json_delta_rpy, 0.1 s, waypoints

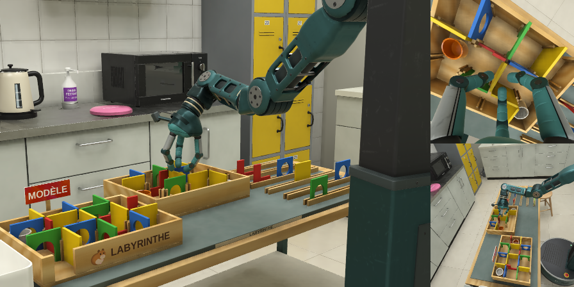R 608 158 108, 12 12 -99, 28 -96 -8, 28, tips 0 -26 153, 17 10 152, -18 11 152. Base. Camera -803 723 486, 88 -42 -20, -43 -90 0

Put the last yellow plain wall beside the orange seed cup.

{"arm": {"position": {"x": 0.4, "y": -22.4, "z": 30.0}, "rotation": {"roll": 0.0, "pitch": -0.1, "yaw": -5.5}, "grip": 0.24, "thumb": {"thumb_x": 0.0, "thumb_y": 0.5, "thumb_z": 0.0}, "index": {"index_x": 5.0, "index_y": 2.8, "index_z": 0.5}, "middle": {"middle_x": -4.8, "middle_y": 2.4, "middle_z": 0.0}}}
